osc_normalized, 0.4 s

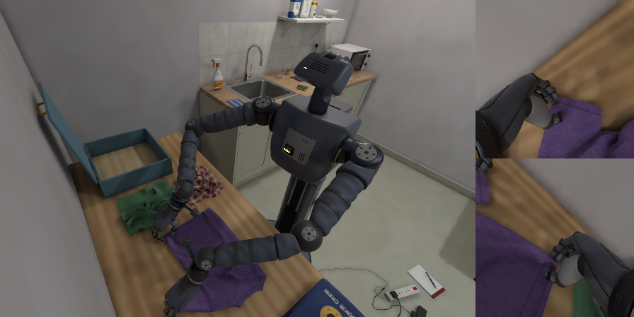R 612 -217 822, 1 0 -100, 100 -4 0, 28, tips 15 25 124, 21 68 125, 4 68 125, -13 69 122, -27 71 109. L 713 30 822, 0 0 -100, -100 8 0, 28, tips 15 -25 124, 20 -68 125, 4 -68 125, -12 -69 122, -28 -71 109. Base. Camera 831 328 1690, -58 -52 -62, -71 69 9

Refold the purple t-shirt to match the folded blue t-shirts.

[0.001, 0.002, -0.034, 0.000, 0.000, 0.000, 0.41, 0.000, 0.000, 0.000, 0.000, 0.000, 0.000, 0.000, 0.000, 0.000, 0.000, 0.000, 0.000, 0.000, 0.000, 0.000, 0.002, -0.004, -0.029, 0.000, 0.000, 0.000, 0.42, 0.000, 0.000, 0.000, 0.000, 0.000, 0.000, 0.000, 0.000, 0.000, 0.000, 0.000, 0.000, 0.000, 0.000, 0.000, 0.000, 0.000, 0.000]
